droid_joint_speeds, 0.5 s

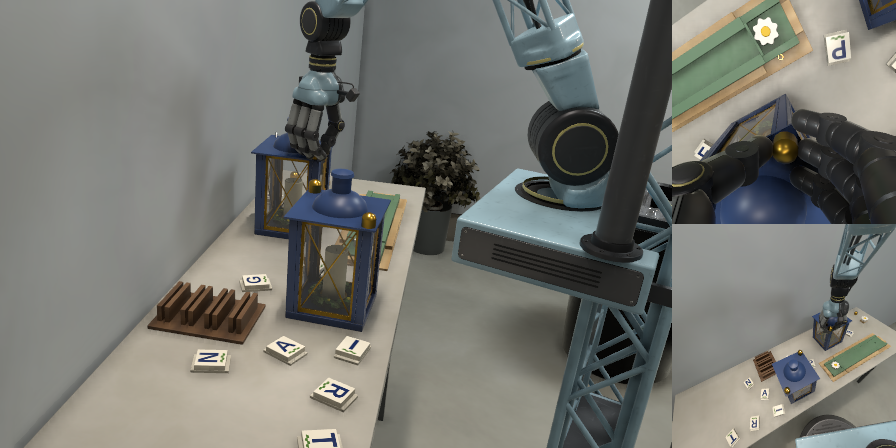R joints -24 23 -35 118 19 44 -99, 609 -51 234, 0 0 -100, 23 97 0, 21, tips 0 -22 175, 30 15 176, 0 22 178, -30 17 177. Torso joints 580. Camera -131 1209 651, 44 -81 -38, -86 -50 7

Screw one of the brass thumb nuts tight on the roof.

[-0.05, 0.01, -0.06, 0.00, 0.04, 0.01, 0.26, 0.96, 0.000, -0.008, 0.003, 0.000, 0.003, 0.002, 0.000, 0.006, 0.001, 0.000, 0.005, 0.002, 0.000]
